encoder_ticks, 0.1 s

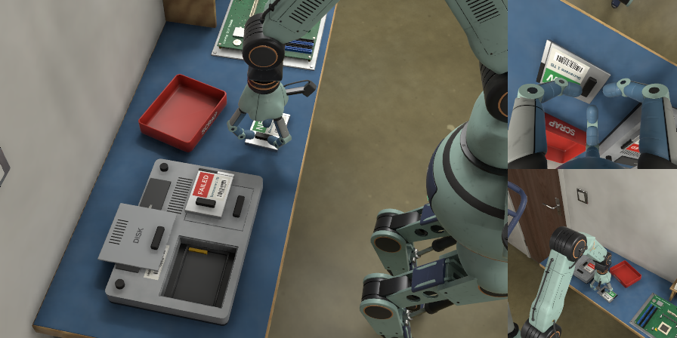R joints -10 20 117 -3 34 -76, 401 74 28, 0 0 -100, 3 100 0, 34, tips 0 -25 132, 22 13 132, -21 12 132. Torso joints 243. Base. Camera 182 904 1052, 17 -58 -80, -96 -27 0
1933,2276,3377,2011,2436,1188,34,0,-25,132,22,13,132,-21,12,132,243,0,0,2048

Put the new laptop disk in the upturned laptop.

1936,2294,3382,2010,2413,1181,34,0,-25,132,22,13,132,-21,13,132,243,0,0,2048
